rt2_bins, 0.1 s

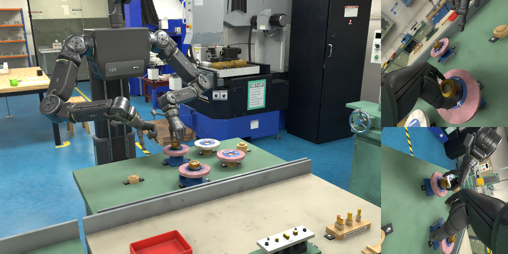R 453 -51 996, 37 15 -92, -37 93 0, 50, tips 12 -4 104, 13 82 105, 5 36 62, -9 34 55, -18 33 50. L 383 109 947, 0 0 -100, -100 8 0, 32, tips 13 -8 105, 12 -70 105, 5 -36 62, -8 -34 56, -18 -33 50. Base. Camera 1716 -663 1498, -80 52 -30, 55 84 -2

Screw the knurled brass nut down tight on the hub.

0 128 128 128 128 128 128 95 128 128 128 128 128 128 128 128 128 128 128 128 128 128 128 128 128 128 128 128 128 158 128 126 128 128 130 128 128 128 128 128 128 128 128 128 128 128 128 128
